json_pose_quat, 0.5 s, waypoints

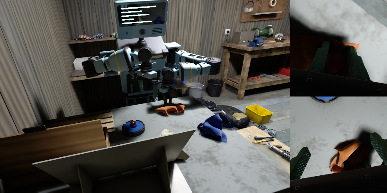R 510 -52 185, 1 1 -100, -90 -44 -1, 110. L 342 116 14, 0 0 -100, -37 93 0, 34. Base. Camera 1360 -221 558, -90 16 -42, 20 98 -7
{"right": {"position": [0.510, -0.052, 0.185], "rotation": [0.005, -0.849, 0.528, 0.000], "gripper": 0.110}, "left": {"position": [0.342, 0.116, 0.014], "rotation": [0.002, 0.190, -0.982, -0.001], "gripper": 0.034}, "base": [0.000, 0.000, 0.000]}

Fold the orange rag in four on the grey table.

{"left": {"position": [0.342, 0.117, 0.011], "rotation": [0.001, 0.190, -0.982, 0.000], "gripper": 0.020}}
